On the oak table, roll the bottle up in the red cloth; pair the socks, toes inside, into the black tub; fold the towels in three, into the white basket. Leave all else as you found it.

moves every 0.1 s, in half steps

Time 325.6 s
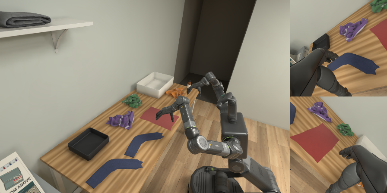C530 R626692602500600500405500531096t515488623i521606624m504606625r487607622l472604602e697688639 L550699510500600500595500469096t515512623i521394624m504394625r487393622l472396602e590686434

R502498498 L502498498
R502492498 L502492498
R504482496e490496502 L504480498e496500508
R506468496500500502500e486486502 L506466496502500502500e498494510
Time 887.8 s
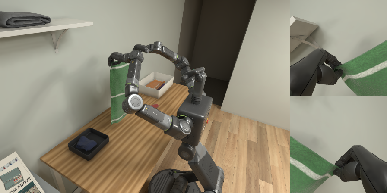C530 R480602589447580529430440539000t514539625i521550626m502548625r487547622l473549610e584617598 L448602531447580530569561461000t517453621i522444626m505446625r487451622l473449610e490624443

R431518536504500510500 L431516534504498510500e489522526
R431518534504500508500 L433518534504498510500e491520528
R435518533504500508500 L435518533504500508500
R437518533506500508500 L437520531506500508500
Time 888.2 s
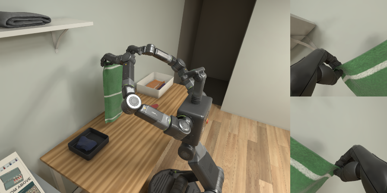C530 R466606596444576531433436537000t514539625i521550626m502548625r487547622l473549610e577621597 L434606538443576531566565463000t517453621i522444626m505446625r487451622l473449610e489628448

R439518531506500510500 L439518531506500508500
R443520529504500508500 L443520529504500508500
R449520527502500508500 L449520525504500506500
R455520525502500508500e472516487 L454522521504498506500
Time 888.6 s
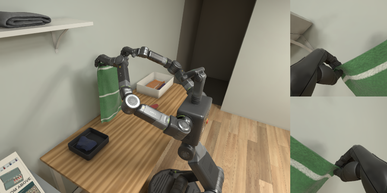C530 R454610602440573533436432535000t514539625i521550626m502548625r487547622l473549610e569625594 L422610545440573533563569465000t517453622i522444626m505446625r487451622l473449610e487632455

R460520521504500506500 L460522521504498506500
R468520517504500506500 L466520517
R474522513 L474520513502500504500
R482522510 L482522508502500504500
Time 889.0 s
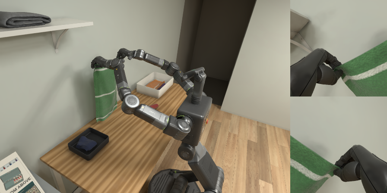C530 R447614606438570535438429534000t514539625i521550626m502548625r487547622l473549610e565628592 L415614548438571534562571466000t517453622i522444626m505446625r487451622l473449610e487635459

R490520506500500502500 L490522506
R500522500 L500522500e494512494
R508526494 L508526496e494510484
R516528492500500500500 L516528490500500498500
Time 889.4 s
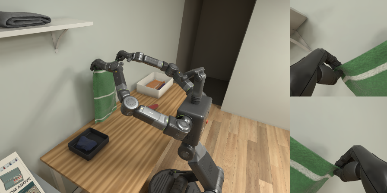C530 R446619607437570535439429534000t514539625i521550626m502548625r487547622l473549610e565631594 L414619549437570535561572467000t517453622i522444626m505446625r487451622l473449610e486638457

R522530490498500498500 L522530488
R528532487498500496500 L526530485498500496500
R530532485498500496500 L530532483498500496500
R534532481498500494500 L534532481498500494500
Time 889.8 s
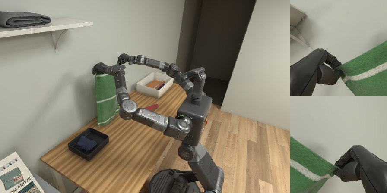C530 R450626605439571534437430534000t514539625i521550626m502548625r487547622l473549610e569633599 L418626547438571534562570466000t517453622i522444626m505446625r487451622l473449610e484641452

R538528479496500494500e524500519 L540530479498500492500
R545528475496500492500 L545526475496500492500
R553526471496500492500 L551526473494500492500
R557528469496500490500 L557528469494500490500
